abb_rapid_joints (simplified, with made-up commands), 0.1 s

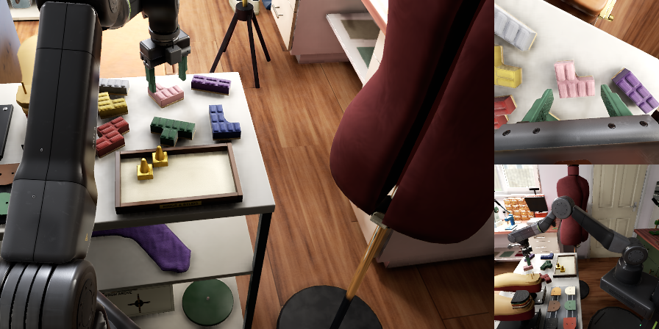R joints -38 65 46 0 69 -40, 644 372 58, 0 0 -100, 98 -22 0, 76. Torso joints 452. Base. Camera -17 -338 798, 57 38 -73, 62 -78 7
MoveAbsJ [-37.9,65.2,45.7,0.0,69.0,-39.5], v10, fine, tool0;
g_MoveTo 76.0;
Set_torso [452.0];
Set_base [0.0,0.0,0.0];

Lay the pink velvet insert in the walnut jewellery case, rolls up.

MoveAbsJ [-38.0,66.4,45.9,0.0,67.6,-39.4], v150, fine, tool0;
Set_base [0.1,0.0,0.0];
